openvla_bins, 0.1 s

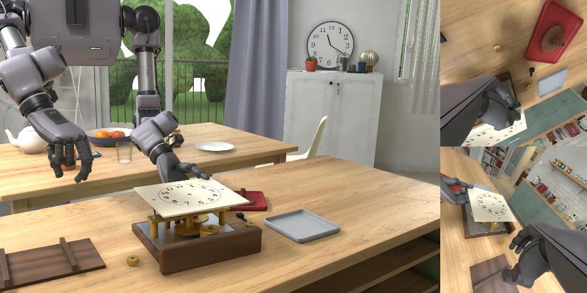R -311 55 912, -2 97 23, 93 10 -35, 40, tips 15 19 124, 23 75 126, 5 74 125, -11 40 66, -27 38 59. L -37 86 1101, 77 4 -64, -5 -99 -12, 0, tips 15 -40 124, 21 -52 125, 5 -53 125, -11 -54 121, -29 -53 108. Base. Camera 1301, 2 -97 -23

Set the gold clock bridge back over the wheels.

128 128 128 128 128 128 107 128 128 128 128 128 128 128 128 128 128 128 128 128 128 128 128 130 128 128 128 128 0 128 128 128 128 128 128 128 128 128 128 128 128 128 128 128 128 128 128
